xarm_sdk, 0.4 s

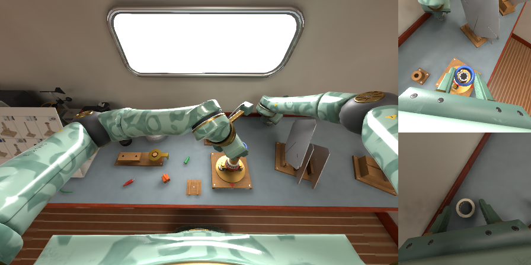R 650 -391 42, 39 -49 -78, -78 -62 0, 66. L 370 -134 200, 19 -56 -80, -95 -33 0, 43. Base. Head 0 52. Camera 140 0 571, 62 0 -79, 0 -100 0
right.set_servo_cartesian([650.2, -390.7, 42.2, -179.7, -39.0, -51.6])
right.set_gripper_position(509)
left.set_servo_cartesian([370.0, -133.6, 199.6, 179.9, -36.4, -70.8])
left.set_gripper_position(331)
base.move(0.0, 0.0, 0.0)
head.move(-0.1, 52.0)

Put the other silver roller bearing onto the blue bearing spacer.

right.set_servo_cartesian([651.9, -392.7, 19.9, -179.7, -39.1, -51.5])
left.set_servo_cartesian([369.6, -133.2, 170.3, 179.9, -36.4, -70.9])
left.set_gripper_position(253)
base.move(-0.1, 0.0, 0.0)
head.move(0.0, 52.0)
